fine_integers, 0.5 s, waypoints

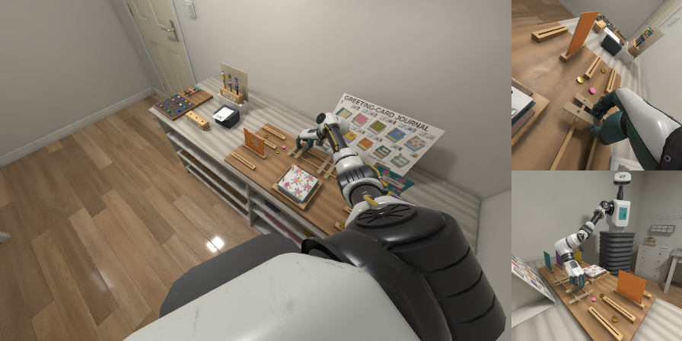R 499 -512 66, 0 0 -100, 91 42 0, 13, tips 15 33 124, 24 61 126, 6 61 125, -9 41 57, -21 40 52. Base. Head -25 55. Camera 58 -37 733, 52 -24 -82, -42 -91 0
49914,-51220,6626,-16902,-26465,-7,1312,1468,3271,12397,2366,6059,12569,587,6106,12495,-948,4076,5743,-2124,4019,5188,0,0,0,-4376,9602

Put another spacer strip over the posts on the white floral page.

44159,-42741,12422,-16548,-25864,772,10,1663,4763,11903,2230,5225,12312,595,5436,12208,-1046,4158,5662,-2135,4143,5072,-13,10,0,-4373,9599
